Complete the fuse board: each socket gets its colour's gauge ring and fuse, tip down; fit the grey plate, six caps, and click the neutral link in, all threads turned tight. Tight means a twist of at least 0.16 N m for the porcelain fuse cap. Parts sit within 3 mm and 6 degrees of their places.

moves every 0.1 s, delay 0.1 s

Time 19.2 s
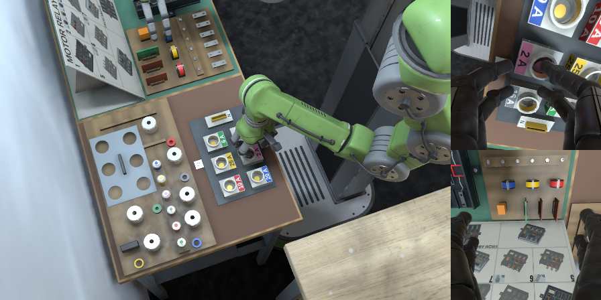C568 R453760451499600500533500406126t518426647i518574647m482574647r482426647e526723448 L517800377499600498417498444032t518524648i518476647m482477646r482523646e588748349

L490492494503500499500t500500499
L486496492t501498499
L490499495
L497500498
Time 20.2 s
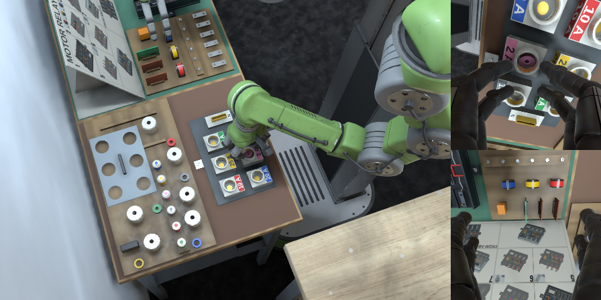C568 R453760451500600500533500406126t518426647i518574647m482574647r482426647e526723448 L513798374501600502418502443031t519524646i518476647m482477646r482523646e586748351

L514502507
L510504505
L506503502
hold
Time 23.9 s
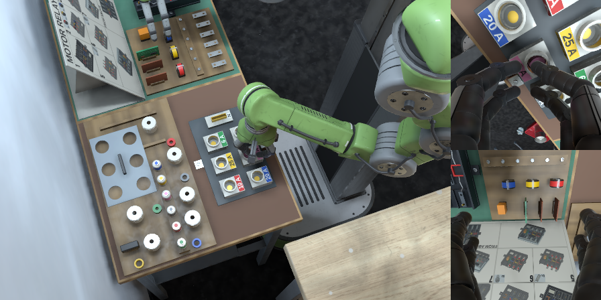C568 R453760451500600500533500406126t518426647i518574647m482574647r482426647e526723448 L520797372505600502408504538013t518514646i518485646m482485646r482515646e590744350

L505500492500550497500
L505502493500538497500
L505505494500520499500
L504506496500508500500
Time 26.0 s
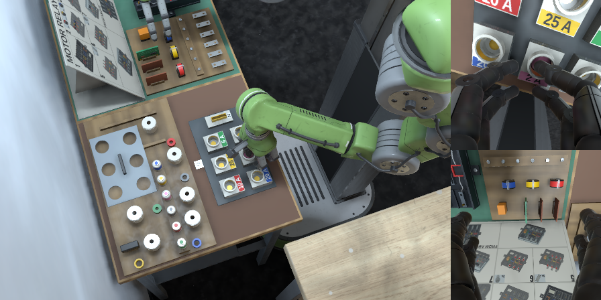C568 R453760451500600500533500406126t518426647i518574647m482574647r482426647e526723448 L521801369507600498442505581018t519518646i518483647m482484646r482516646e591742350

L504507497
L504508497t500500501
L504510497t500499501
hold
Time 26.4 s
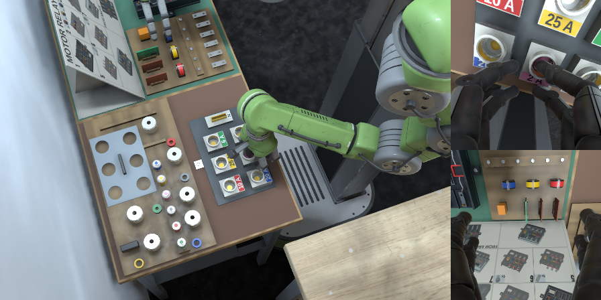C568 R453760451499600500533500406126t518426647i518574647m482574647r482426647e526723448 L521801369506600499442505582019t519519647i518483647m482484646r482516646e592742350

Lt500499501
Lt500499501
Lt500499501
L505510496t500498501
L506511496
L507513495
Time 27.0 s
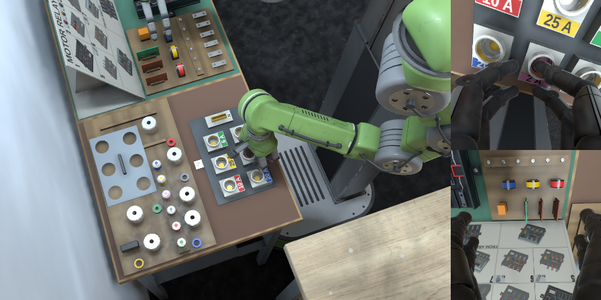C568 R453760452499600500533500406126t518426647i518574647m482574647r482426647e526723448 L521801369505600499442504582018t518518647i518483647m482484646r482516646e592742349

L507515494t500498501
L508516494
L509518494t500498501
L509518493
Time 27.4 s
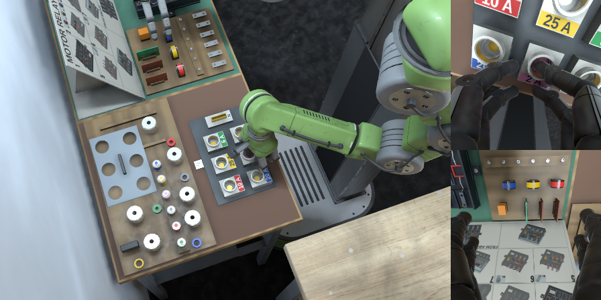C568 R453760452499600500533500406126t518426647i518574647m482574647r482426647e526723448 L521801369504600499443503582018t518517647i518483647m482484646r482516646e593742349

L509518493t500497501
Lt501497501
hold
hold
L507511495t501496501
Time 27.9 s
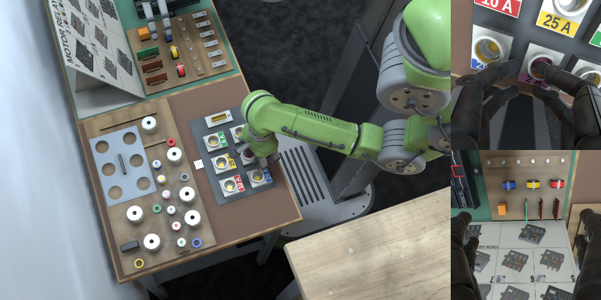C568 R453760452499600500533500406126t518426647i518574647m482574647r482426647e526723448 L521801369503600500443502582018t518518647i518483647m482484646r482516646e594742349

L505505497
L503500498
L502496499
L502497499t500494498
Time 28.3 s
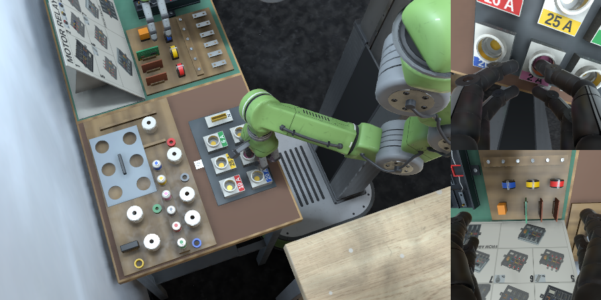C568 R453760451500600500533500406126t518426647i518574647m482574647r482426647e526723448 L521800369506600499442505582019t519518649i518483647m482484646r482516646e592742350

hold
L503503498t499497498
L504506496t499498499
L506508495t499499499
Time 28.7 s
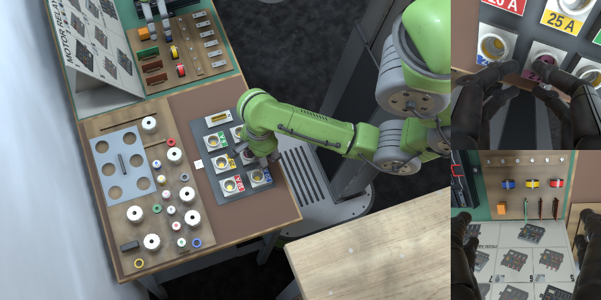C568 R453760451500600500533500406126t518426647i518574647m482574647r482426647e526723448 L522800368507600498442506581015t519515647i518483647m482484646r482516646e592742350

L507510494t500499499
L507510495
L507510495
hold
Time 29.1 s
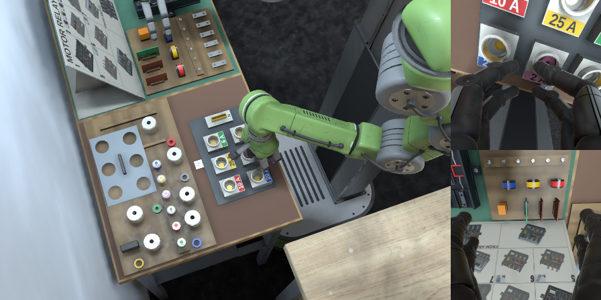C568 R453760452500600500533500406126t518426647i518574647m482574647r482426647e526723448 L522800368506600499442504582017t518517646i518483647m482484646r482516646e593742350

Lt500497501
L506510496
L507512495
L508514494
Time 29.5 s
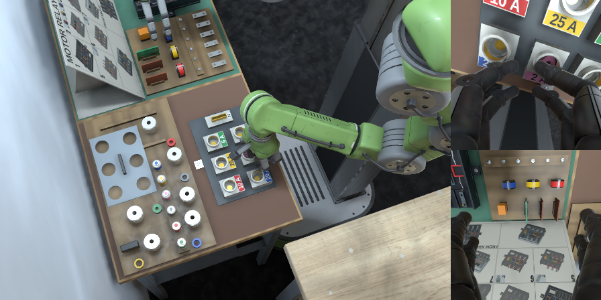C568 R453760452499600500533500406126t518426647i518574647m482574647r482426647e526723448 L522800368505600499443504582017t518517646i518483647m482484646r482516646e594742349

L509516494
L509518493t501497501
L510520492
L511521492
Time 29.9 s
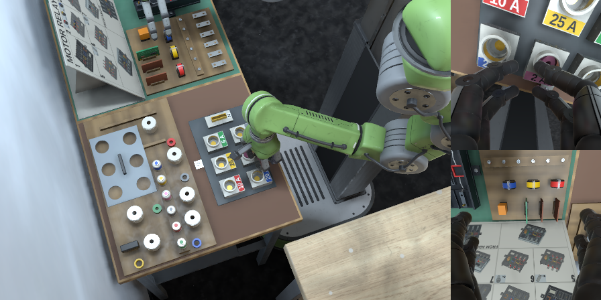C568 R453760452499600500533500406126t518426647i518574647m482574647r482426647e526723448 L522801368504600499443503582017t518516646i518483647m482484646r482516646e595742349

hold
hold
L510520493t501498502
L509520494t501498503
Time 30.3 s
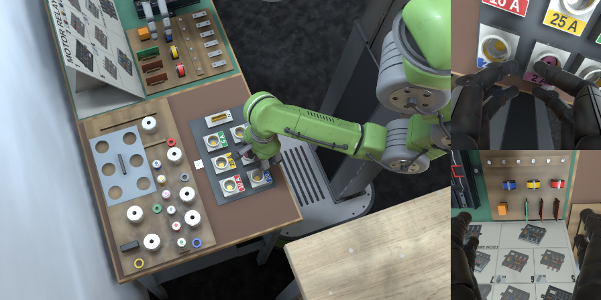C568 R453760452499600500533500406126t518426647i518574647m482574647r482426647e526723448 L522801368503600499443502582016t519516645i518483647m482484646r482516646e595742349

L509520494
L509521494t500499504
L509522494t500500504
L510523493
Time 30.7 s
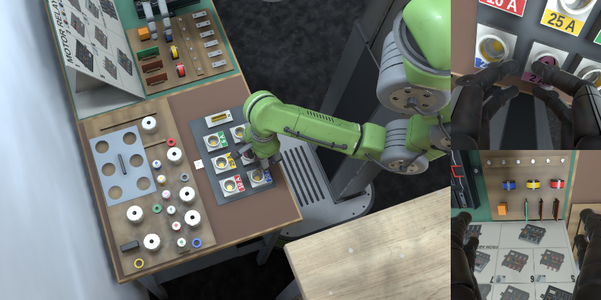C568 R454760452499600500533500406126t518426647i518574647m482574647r482426647e526723448 L522801368503600499443502582013t518512645i518483647m482484646r482516646e595742349

Lt500503505
Lt501505505
Lt501506505
hold
L511521492t501507505
L509515493t501508506
L506507495
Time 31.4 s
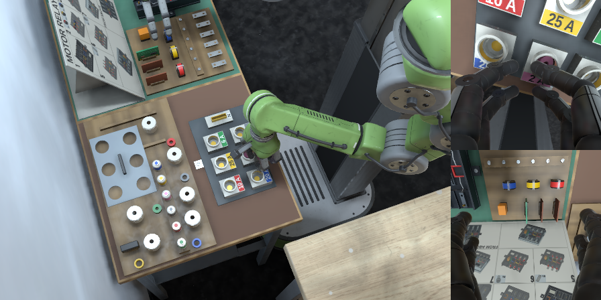C568 R454760452499600500533500406126t518426647i518574647m482574647r482426647e526723448 L522801368503600499443503582014t519513645i518483647m482484646r482516646e595742349

L503499497t500507505
L500494500t500507504
L499496502
L499499504t500502500
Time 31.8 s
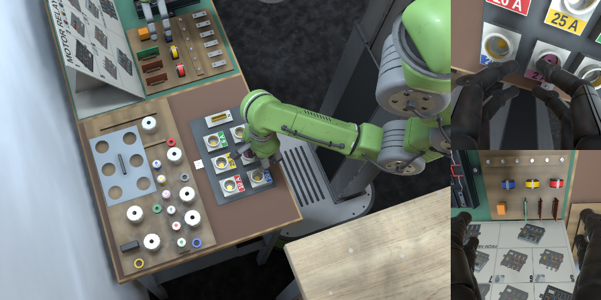C568 R453760451500600500533500406126t518426647i518574647m482574647r482426647e526723448 L522799368507600498442506581022t519521651i518483647m482484646r482516646e592741350

L500502503t499498498
L501504501t499497497
L503507499t500495496
L504508497
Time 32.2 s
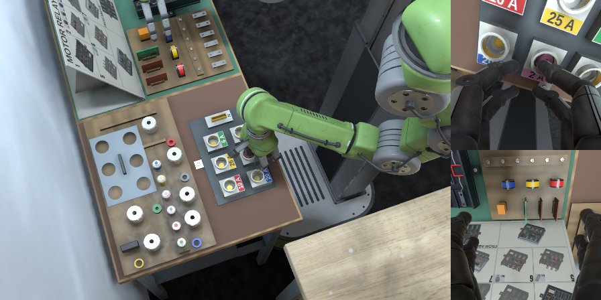C568 R453760451500600500533500406126t518426647i518574647m482574647r482426647e526723448 L522800369508600498442506581020t518519649i518483647m482484646r482516646e591742350

L505509496
L506511495t500497499
L506511495t500496500
L506511495t500495500
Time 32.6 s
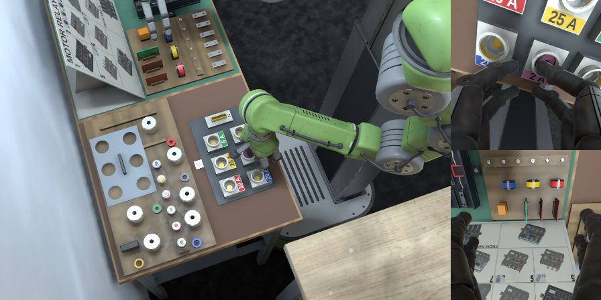C568 R453760452499600500533500406126t518426647i518574647m482574647r482426647e526723448 L522801369506600499442504582020t518519646i518483647m482484646r482516646e593742349

hold
Lt500494500
L506511495
L507513493t500493500
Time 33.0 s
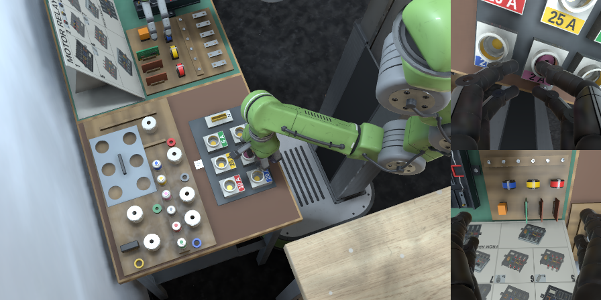C568 R453760452499600500533500406126t518426647i518574647m482574647r482426647e526723448 L522801369505600499443503582019t518519647i518483647m482484646r482516646e594742349

L508515492
L510518491t501492500
L508515492
L509517490t500491499
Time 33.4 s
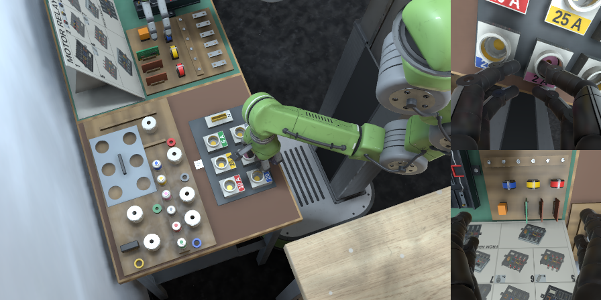C568 R453760452499600500533500406126t518426647i518574647m482574647r482426647e526723448 L523802368505600499443503582018t518520648i518486646m482484646r482516646e595742349

L510518489
Lt500490498i500496501
Lt500488497
Li500494502
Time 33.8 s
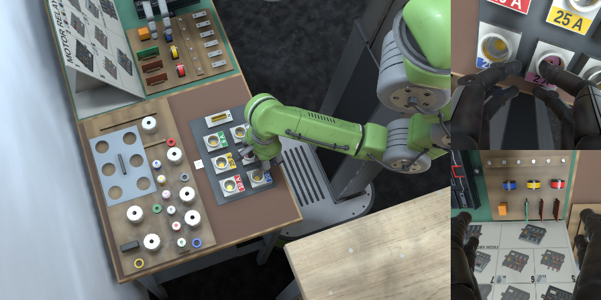C568 R453760452499600500533500406126t518426647i518574647m482574647r482426647e526723448 L523802367503600500443502582017t518521648i518487645m482484646r482516646e596742349

L509518491t501486497i500493502
L508517492t500491498i500497502m500502500r500498500
L505512496t500491497i500503499m500507498r500493498
L501506500i500505498m500508497r500492497
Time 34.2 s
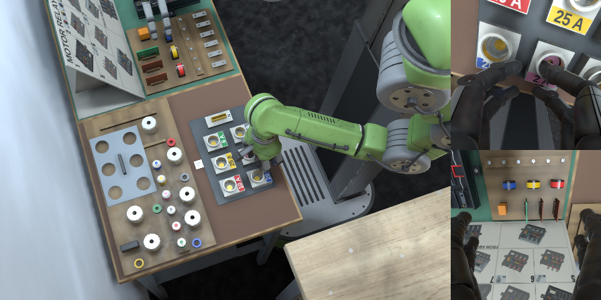C568 R453760452499600500533500406126t518426647i518574647m482574647r482426647e526723448 L523802368504600499443503582017t518520647i518487645m482486646r482514646e595742349

L498501503
L497495505t500493498
L497488504t500499501i500493503m500493503r500507503
L498484503t500503501i500489503m500489503r500511503
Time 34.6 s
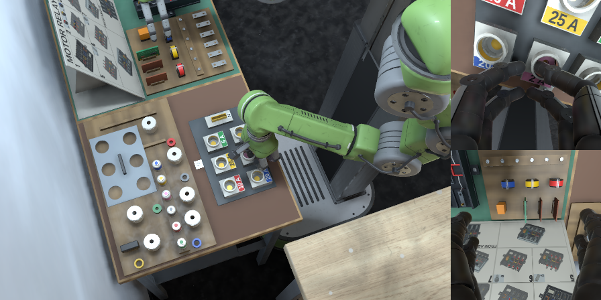C568 R453760451500600500533500406126t518426647i518574647m482574647r482426647e526723448 L522800369508600498442506581008t518514645i518491644m482490644r482510644e591742349

L498488504500499502500
L496494507500500505500i500495501m500495501r500505501
L495499508500500506500t500505500i500494500m500494500r500506500
L496501507501500506500m500496500
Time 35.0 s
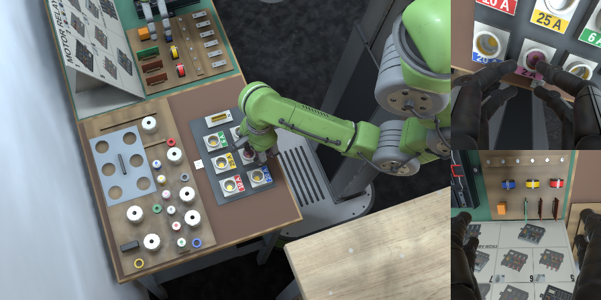C568 R453760451500600500533500406126t518426647i518574647m482574647r482426647e526723448 L520797372502600498442503581023t518520647i518481646m482480647r482520647e591742349

L498501505
hold
L500500500
hold
L501499500
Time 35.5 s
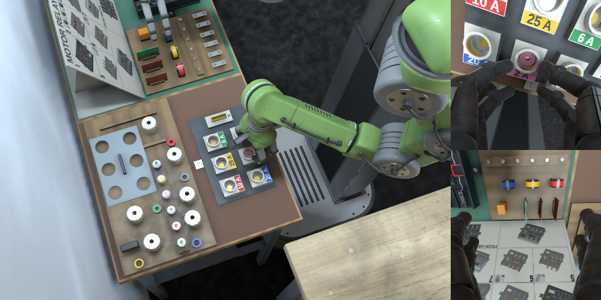C568 R453760451500600500533500406126t518426647i518574647m482574647r482426647e526723448 L519797373499600499442500581030t518523647i518477646m482477647r482523647e592742348

R501500500 L501493500500499501500
L498486501500495501500
L485482503500485500500
L471482506500475500500
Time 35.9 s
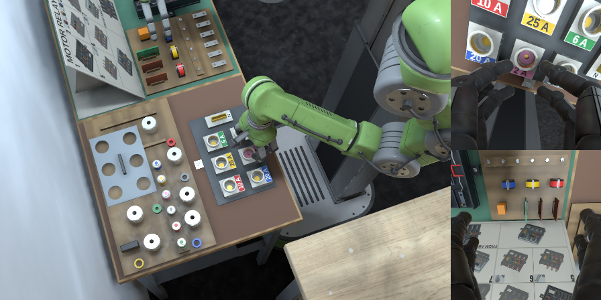C568 R453760451499600500533500406126t518426647i518574647m482574647r482426647e526723448 L516792374499600499434500575030t518523647i518477646m482477647r482523647e589742349

L456487509500466500500
L446493511501460500500
L442497511501458501500
L443498511500458501500
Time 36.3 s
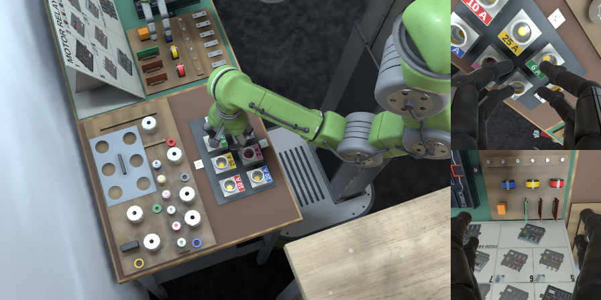C568 R453760451499600500533500406126t518426647i518574647m482574647r482426647e526723448 L495789378499600499404500528030t518523647i518477646m482477647r482523647e567744357

L443499511500458501500
L444499511501458501500
L448502510501460502500
L453505509500465502500
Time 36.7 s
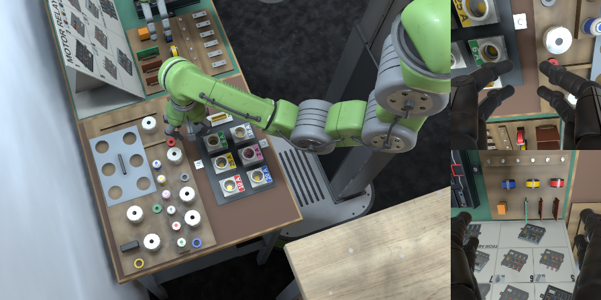C568 R453760451499600500533501406126t518426647i518574647m482574647r482426647e526723448 L470789383500600499405500467030t518523647i518477646m482477647r482523647e543741363

L468509506500475502500
L484510503501485502500
L496508500501493502500
hold
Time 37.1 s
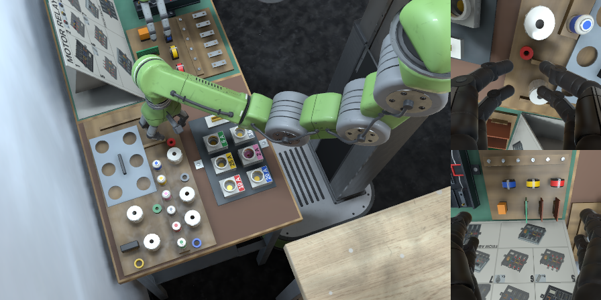C568 R453760451500600500533500406126t518426647i518574647m482574647r482426647e526723448 L461793385499600499417499444030t518523647i518477646m482477647r482523647e535740365

hold
hold
hold
hold
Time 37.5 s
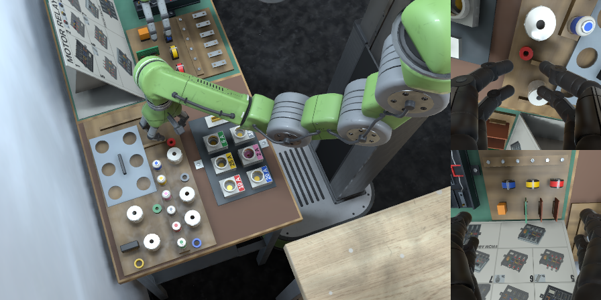C568 R453760451500600500533500406126t518426647i518574647m482574647r482426647e526723448 L461793385499600499417498444030t518523647i518477646m482477647r482523647e535740365

L501506500500500499500
L501513499
L501520499
L501524499
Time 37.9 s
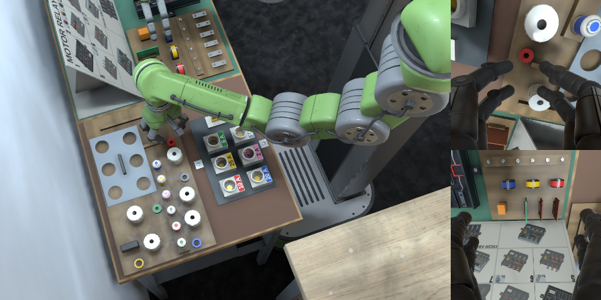C568 R453760451500600500533500406126t518426647i518574647m482574647r482426647e526723448 L461798385500600499417499444030t518523647i518477646m482477647r482523647e535741365

L501522499
L501516499
L501511500
L501507500
